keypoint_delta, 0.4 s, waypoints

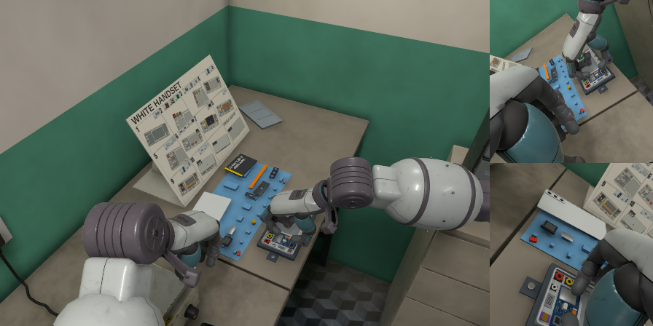R 101 765 604, 0 100 0, -85 0 52, 14, tips 25 34 137, 25 82 138, 9 54 93. L -84 631 424, 0 100 0, -45 0 -89, 30, tips 21 -33 153, 30 -83 155, 6 -83 154. Base. Camera 786, 0 66 75, 100 0 0

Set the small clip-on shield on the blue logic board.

R441488517486501507500499500t499506497i502494498m500500501 L500501500t500500500i500500500m500500500 B500500500
